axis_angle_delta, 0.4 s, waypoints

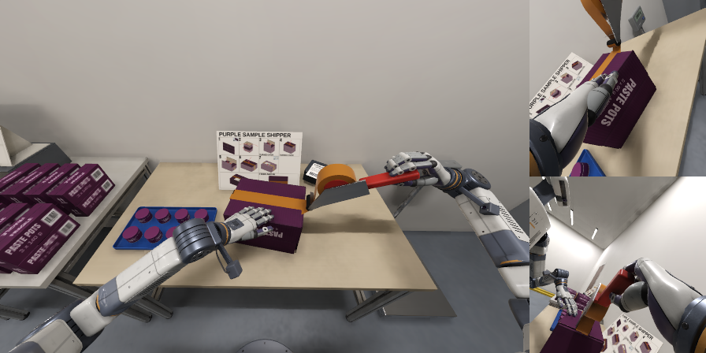R 474 -344 366, 1 94 -34, 7 34 94, 16, tips 16 36 124, 21 67 126, 4 68 124, -12 63 121, -28 65 110. L 406 46 161, 13 -12 -98, -72 67 -18, 30, tips 56 -104 74, 27 -143 97, 4 -154 101, -18 -145 98, -40 -122 85. Base. Head 0 43. Camera 131 0 689, 73 0 -68, 0 -100 0

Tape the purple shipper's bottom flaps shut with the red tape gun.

right position: 0.6 0.2 -3.2; rotation: 0.98 -0.14 0.13 4.8; gripper: 0.1; thumb: 0.2 2.8 -1.2; index: -0.1 -2.4 -1.0; middle: 0.0 -1.0 -0.4; ring: 0.0 0.1 0.0; little: 0.0 0.0 0.0
left position: -0.2 0.2 -1.2; rotation: 0.59 0.80 -0.02 4.4; gripper: 1.5; thumb: 0.0 0.0 0.0; index: -0.1 0.1 0.1; middle: 0.2 2.0 1.8; ring: 0.0 0.2 0.1; little: 0.0 -0.1 0.0
base: 0.0 0.0 0.0
head: 0.1 0.0
